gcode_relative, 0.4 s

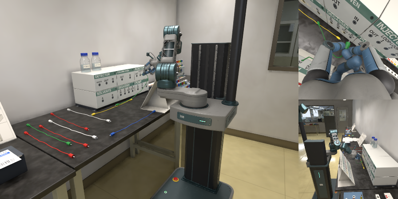R -207 -518 1017, 21 -66 -72, -96 -2 -26, 0, tips 0 -25 160, 8 0 150, 0 -12 139, 23 0 98. Base. Camera 1008 367 1250, -78 -55 -29, -57 82 -2

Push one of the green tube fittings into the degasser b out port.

G91 G1 X-79.3 Y-15.2 Z-48.0
